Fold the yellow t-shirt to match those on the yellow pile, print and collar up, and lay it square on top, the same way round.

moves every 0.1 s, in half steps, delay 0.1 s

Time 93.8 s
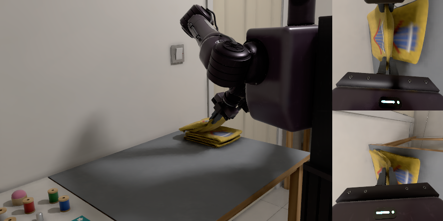C514 R568596607445574539553567448008e676515574 L546596584457574552544567441008e527492530

R515518481503500503500e514516495 L515518481503500503500
R512516482503500503500 L513516480503500503500
R512514482503500503500 L512516482503500503500
R512514482503500503500 L512514484503500503500
R512514484 L512514484503500503500
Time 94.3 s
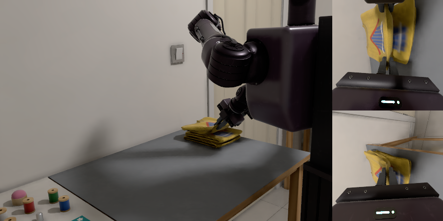C514 R572601602443571542551570450008e681518571 L550601580455571554543570443008e534497533

R510514486501500502500 L512514484
R510512486503500503500 L510512486501500502500
R509510488 L507510487
R509508490501500502500 L507510487501500502500e507520506
R504506493 L504506493
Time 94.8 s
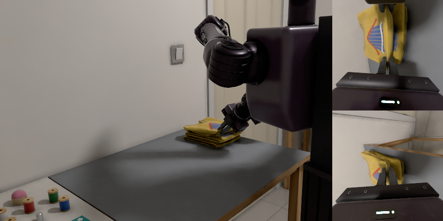C514 R575605599441569543549572451008e684521569 L553605577454569555541572444008e539501534

L501502496502500500500
R499498498 L499498498
hold
hold
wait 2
R496498499
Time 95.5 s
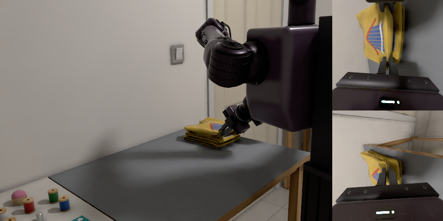C514 R576606598441568543549573451008e685522569 L554606576453568556541573445008e539503535

hold
hold
hold
R499500496500500500520 L499500498500500500520
L499502498
R499502498
